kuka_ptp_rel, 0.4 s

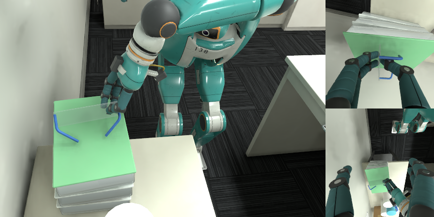R joints 157 4 76 128 41 97 -19, 244 -382 367, 0 0 -100, 0 100 0, 126, tips 0 -75 146, 12 74 147, -12 74 147. L joints 138 -5 -86 40 -63 63 79, 451 -353 195, 2 -44 -90, 99 13 -4, 0, tips 0 7 145, 12 -9 146, -12 -8 146. Torso joints 367. Camera 905 -337 649, -69 16 -71, 15 99 8

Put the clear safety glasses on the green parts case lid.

L: PTP_REL {A1 -0.81, A2 -0.01, A3 -0.51, A4 0.60, A5 -0.42, A6 -0.88, A7 0.21}
L: GRIP(0.4)
